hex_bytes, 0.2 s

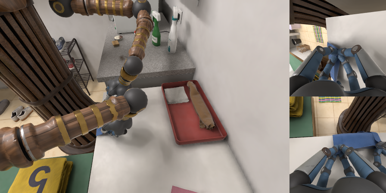R -203 560 315, -55 83 11, 59 29 75, 0, tips 0 -7 181, 11 1 183, -2 12 182, -12 3 180. L -214 568 491, -53 85 3, 57 32 76, 5, tips 0 14 174, 12 -1 174, -2 -11 174, -10 3 173. Base. Camera 1419, -4 74 68, 100 5 0

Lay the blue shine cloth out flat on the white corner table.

7A386B7A784183D811FFF80080080080080080080080080080080080079E86E7B083D83C808FFF800800800800800800800800800800800800800800800
